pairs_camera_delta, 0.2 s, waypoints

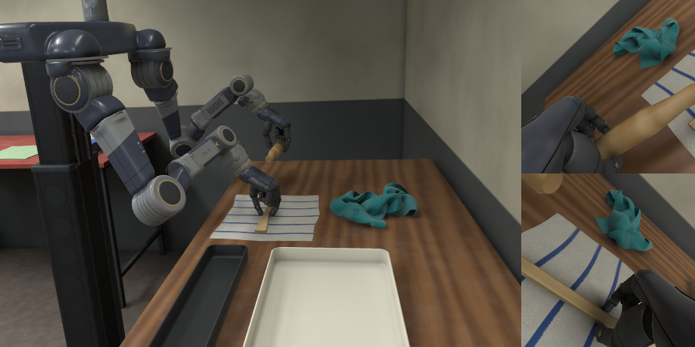R 17 106 1354, 5 96 29, 99 -1 -16, 10, tips 15 30 124, 15 65 125, 7 45 63, -10 43 56, -22 41 51. L 58 -81 1562, 5 96 28, -97 -1 23, 16, tips 14 -25 124, 15 -67 125, 7 -45 63, -10 -43 56, -22 -42 51. Base. Camera 1351, -6 -96 -28

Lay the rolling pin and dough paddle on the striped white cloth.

R: position x=+0 y=+0 z=+0 rotation rx=+0.1 ry=+0.0 rz=-0.1 grip=+6 thumb thumb_x=+0 thumb_y=-4 thumb_z=+0 index index_x=+0 index_y=+4 index_z=+0 middle middle_x=+0 middle_y=+0 middle_z=+0 ring ring_x=+0 ring_y=-1 ring_z=+0 little little_x=+1 little_y=-1 little_z=+1 | L: position x=+0 y=+0 z=+0 rotation rx=+0.0 ry=+0.3 rz=+0.0 grip=-15 thumb thumb_x=+2 thumb_y=-23 thumb_z=-7 index index_x=+3 index_y=+23 index_z=-8 middle middle_x=+0 middle_y=+0 middle_z=+0 ring ring_x=+0 ring_y=+1 ring_z=-1 little little_x=+0 little_y=+0 little_z=+0 | base forward=+0 left=+0 turn_left=+0.0
